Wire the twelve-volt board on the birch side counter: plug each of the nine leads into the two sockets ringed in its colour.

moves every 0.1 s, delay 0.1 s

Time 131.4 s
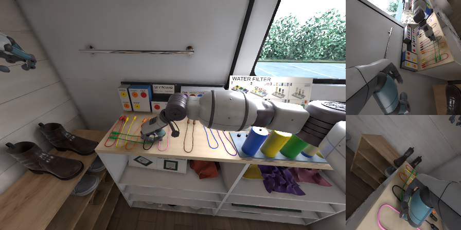C535 R477612353502598521400500509000t524551634i528567635m509556578e612554312 L363529358475587543414500450016t524467633i526416635m509446593e330529227 E500535

Rt500482500i497516500m500501510
R501502500t501480502i498517502m500499510
Rt500488501i498516502m500500507
Rt500496499i498512502
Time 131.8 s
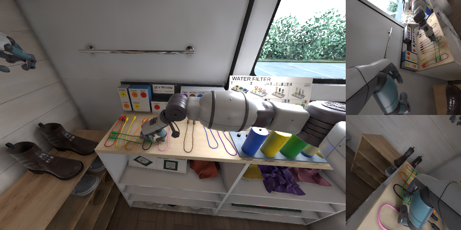C535 R478613352502598521400500509010t524536634i526578633m509555589e612554312 L363529358475587543414500450016t524467633i526416635m509446593e330529227 E500535

hold
R499501500i499506502
R499497500i499505503
R499491500i499504503
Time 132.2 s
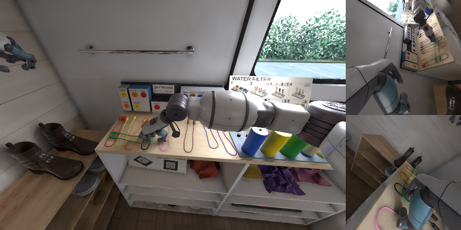C535 R478612352502598521400500509018t524532633i525587634m509554593e612554312 L363529358475587543414500450016t524467633i526416635m509446593e330529227 E500535

R499486501i499502502
R500482501i500496499
R500482500i501494499
R500483500i501495499e500488501
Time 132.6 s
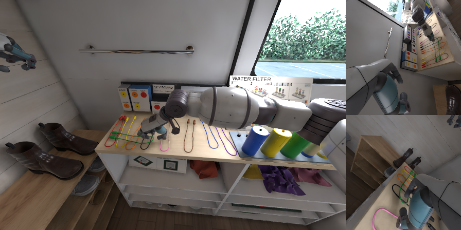C535 R478607353502598521400500509019t524532633i525588636m509554593e612551312 L363529358475587543414500450016t524467633i526416635m509446593e330528227 E500535

R500487500
R500491500
R500496500
hold
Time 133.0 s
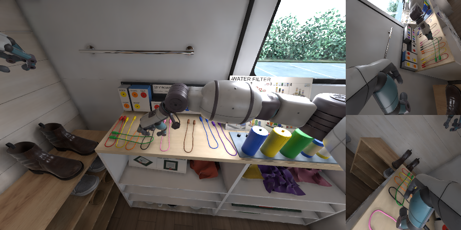C535 R478602352502598521400500509017t524532633i526585635m509554593e612548313 L363529358475587543414500450016t524467633i526416635m509446593e330529227 E500535

R500500500
hold
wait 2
Re501494500
Re500482501
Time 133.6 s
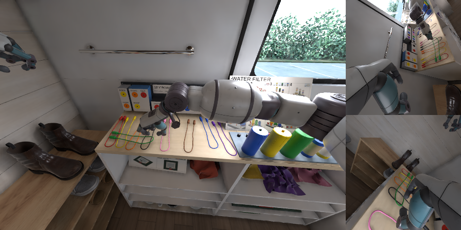C535 R478602352502598521400500509017t524532633i526585635m509554593e612548313 L363529358475587543414500450016t524467633i526416635m509446593e330529227 E500535

Re500473501
Re499470501
Re497470501
Re498471500
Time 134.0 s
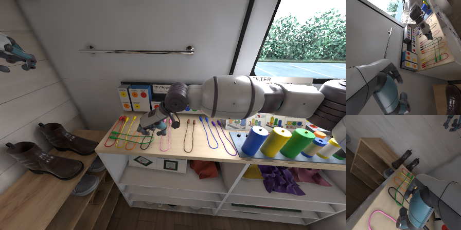C535 R478602352502598521400500509017t524532633i526584635m509554593e612536313 L363529358475587543414500450016t524467633i526416635m509446593e330529227 E500535

R501499501e496476500
Re500486499
R500500500
hold
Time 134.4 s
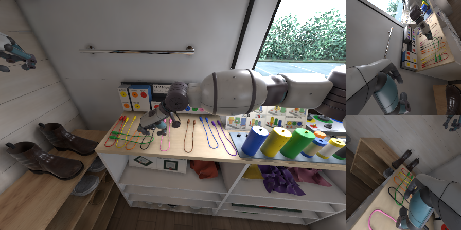C535 R478602353502598521400500509017t524532633i526584635m509554593e611530313 L363529358475587543414500450016t524467633i526416635m509446593e330528227 E500535

hold
R508501499500503500500i500498500
R519501497500507500500t500499500
R533502495500511500500t500502499i500496498m500500498
R543502493500514500500t500501500i500499500m499500500e536498477
